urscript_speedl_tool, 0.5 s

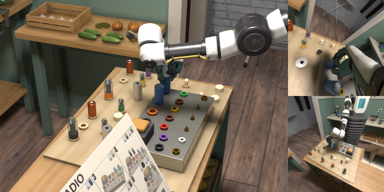R 76 761 1318, 0 100 0, 67 0 74, 26, tips 12 25 124, 24 66 125, 6 66 125, -10 43 56, -22 42 51. Base. Camera 882, 0 53 85, 100 0 0

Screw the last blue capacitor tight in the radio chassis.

speedl(in_tool([0.001, 0.000, 0.002, -0.01, 0.00, -0.86]), a=5)
rq_move(161)
set_thumb([-0.002, -0.016, 0.001])
set_index([0.001, 0.014, 0.001])
set_middle([0.000, 0.013, 0.001])
set_ring([0.000, 0.000, 0.000])
set_little([0.000, 0.000, 0.000])
set_base([0.000, 0.000, 0.000])
